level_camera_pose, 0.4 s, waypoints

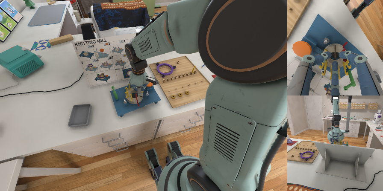R -24 503 369, 0 100 -1, -84 0 -55, 24, tips 0 -20 146, 17 10 146, -17 10 146. Camera 642, 0 83 55, 100 0 0
R494626342500600499416500445024t500500500i500500500m500500500

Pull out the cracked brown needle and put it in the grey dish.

R494626342500600499416500446016t500505500i496498500m504498500
